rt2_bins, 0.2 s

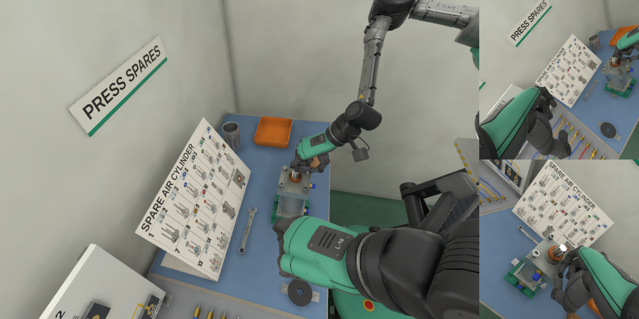R 443 4 182, -1 1 -100, 99 13 -1, 2, tips 18 35 105, 18 61 107, 6 43 72, -10 40 64, -22 39 58. L 439 322 362, 1 0 -100, -91 42 -1, 32, tips 16 -15 108, 16 -79 108, 6 -43 74, -10 -40 66, -21 -39 59. Base. Camera 475 452 729, 25 -63 -74, -96 -26 -10

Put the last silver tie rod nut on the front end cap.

0 127 128 128 128 128 80 254 127 128 128 127 129 128 128 128 126 128 128 126 129 129 126 128 128 128 128 128 128 171 128 128 128 128 128 128 128 128 128 128 128 128 128 128 128 128 128 128
